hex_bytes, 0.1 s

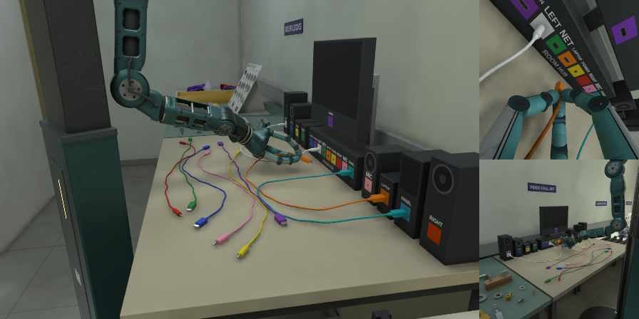R 157 314 1000, 92 38 -14, 5 -44 -89, 1, tips 0 -9 153, 9 5 153, -6 3 153. Base. Camera 1210, -1 30 95, 100 3 0

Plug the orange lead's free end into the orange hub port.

81881581284F8AA7CCFFF800800800800800800800800800800800800
